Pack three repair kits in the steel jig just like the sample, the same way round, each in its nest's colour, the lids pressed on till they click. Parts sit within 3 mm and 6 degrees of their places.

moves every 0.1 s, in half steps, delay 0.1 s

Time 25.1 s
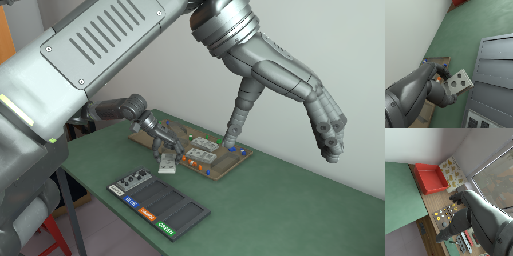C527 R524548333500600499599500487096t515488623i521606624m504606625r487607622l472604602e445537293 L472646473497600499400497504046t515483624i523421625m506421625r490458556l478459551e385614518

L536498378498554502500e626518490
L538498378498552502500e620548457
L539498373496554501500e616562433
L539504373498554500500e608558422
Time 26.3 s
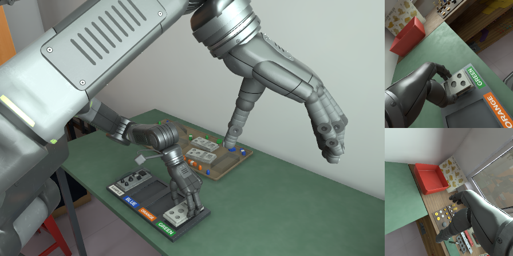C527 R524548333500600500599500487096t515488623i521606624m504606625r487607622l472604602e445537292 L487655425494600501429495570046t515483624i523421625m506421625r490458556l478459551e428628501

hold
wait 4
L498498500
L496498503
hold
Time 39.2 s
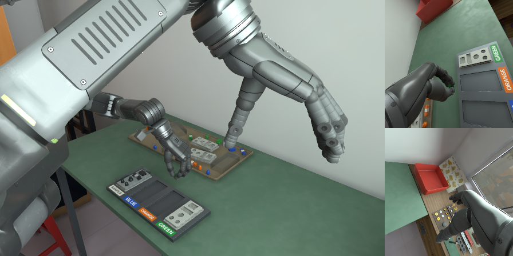C527 R524548333500600499599500487096t515488623i521606624m504606625r487607622l472604602e445537293 L480646452488599505408487537004t515463624i523447625m506442626r490457556l478458551e416613519

L517504375503546506500
L516512392503540504500
L509524423501530504500
L503532461500516502500
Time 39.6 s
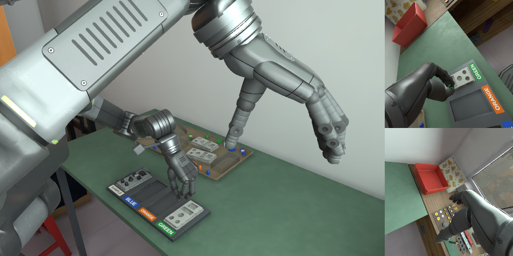C527 R524548333500600500599500487096t515488623i521606624m504606625r487607622l472604602e445537293 L484647428487598512425482564004t515463624i523447625m506442626r490457556l478458551e436624501

L500532486m500509496
L498522498
L498512500
hold
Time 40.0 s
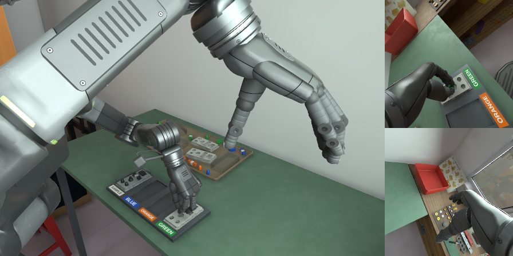C527 R524548333500600500599500487096t515488623i521606624m504606625r487607622l472604602e445537292 L485653423487598513430481569004t515463624i523447625m507442626r490457556l478458551e437627497

Lt500493498i500501500m499507496
hold
hold
hold
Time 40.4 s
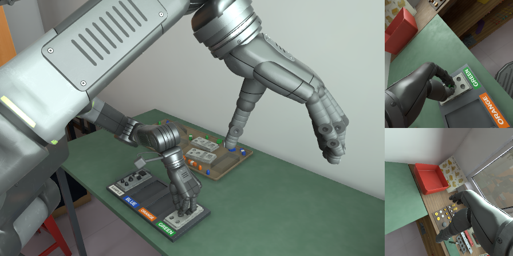C527 R524548333500600500599500487096t515488623i521606624m504606625r487607622l472604602e445537293 L485654423487598513430481569004t515464624i524447625m506442626r490457556l478458551e436627497

hold
hold
L498498502
Lm499508496
Lt500492497
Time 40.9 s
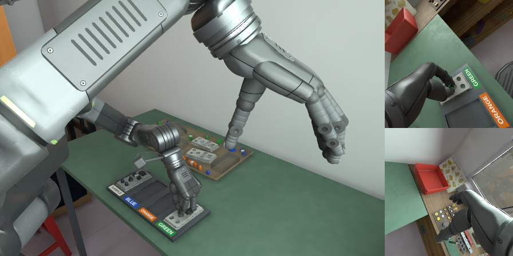C527 R524548333500600500599500487096t515488623i521606624m504606625r487607622l472604602e445537292 L485654423487598513430481569004t515464624i524447626m506442626r490457556l478458551e436627497

hold
Li500502499
Lt500492498
L498500498t500491498m500508496
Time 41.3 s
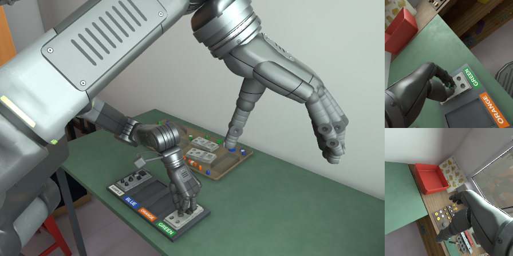C527 R524548333500600500599500487096t515488623i521606624m504606625r487607622l472604602e445537292 L485654423487598513430481569004t515464624i524447625m506442625r490457556l478458551e436627497

L497504496
L497506496502500500500
L498506498t500490497m500509496
L500502498i499502499m500509495
